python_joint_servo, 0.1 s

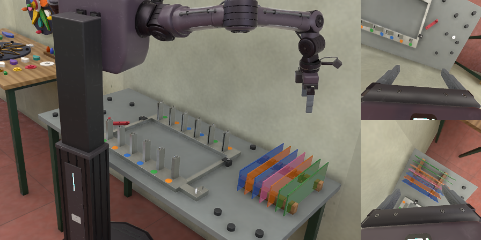R joints 46 113 -60 84 -71 15 -42, 286 -696 371, 14 -8 -99, -93 -36 -10, 110. L joints 124 18 -123 83 -73 34 151, 545 108 435, 0 0 -100, 0 100 0, 110. Torso joints 870. Base. Camera -1062 -899 891, 80 42 -44, 48 -87 6
right.servo_j([0.811, 1.970, -1.041, 1.457, -1.238, 0.267, -0.729])
right.gripper.move(0.110)
left.servo_j([2.163, 0.310, -2.139, 1.455, -1.275, 0.597, 2.643])
left.gripper.move(0.110)
torso.move(0.870)
base.move(0.000, 0.000, 0.000)

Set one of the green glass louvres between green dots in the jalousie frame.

right.servo_j([0.897, 1.937, -1.145, 1.387, -1.263, 0.253, -1.000])
left.servo_j([2.164, 0.309, -2.139, 1.454, -1.276, 0.598, 2.642])
